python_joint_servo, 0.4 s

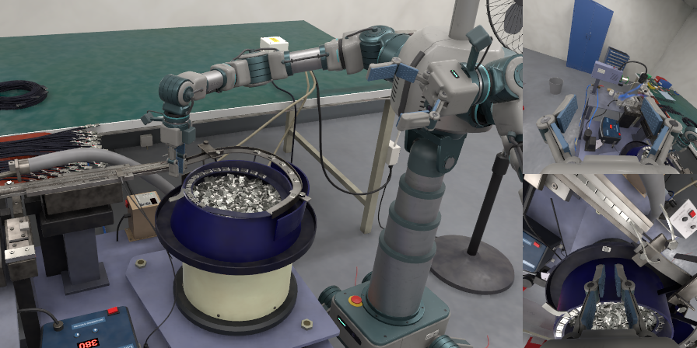R joints 72 38 -63 74 -110 96 85, 599 -289 95, 1 1 -100, -82 -57 -2, 15. L joints 54 53 0 132 -130 77 49, 509 313 523, 98 -20 -7, -17 -93 32, 96. Torso joints 323. Base. Camera 1035 860 815, -44 -74 -51, -87 48 6
right.servo_j([1.252, 0.671, -1.106, 1.284, -1.918, 1.670, 1.483])
right.gripper.move(0.015)
left.servo_j([0.937, 0.926, -0.009, 2.295, -2.264, 1.346, 0.851])
left.gripper.move(0.096)
torso.move(0.323)
base.move(0.000, 0.000, 0.000)

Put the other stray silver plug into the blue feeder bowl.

right.servo_j([1.221, 0.632, -1.126, 1.195, -1.946, 1.602, 1.441])
right.gripper.move(0.028)
left.servo_j([0.937, 0.926, -0.009, 2.296, -2.264, 1.346, 0.851])
